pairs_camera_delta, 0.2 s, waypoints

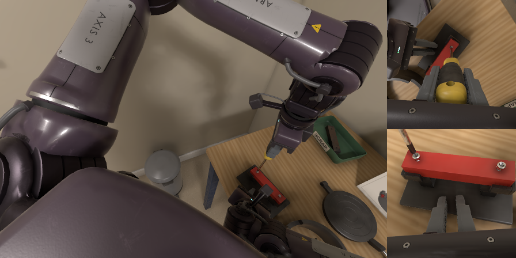R 208 220 610, 49 -3 87, 74 54 -40, 13. L 214 49 484, 0 59 81, 43 -73 53, 33. Base. Camera 1506, 0 -59 -81

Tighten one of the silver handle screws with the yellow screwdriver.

R: position x=+1 y=+5 z=+5 rotation rx=-0.7 ry=-0.3 rz=+0.1 | L: position x=+0 y=+2 z=+3 rotation rx=-0.1 ry=-11.6 rz=-15.7 grip=-32 | base forward=+0 left=+0 turn_left=+0.0
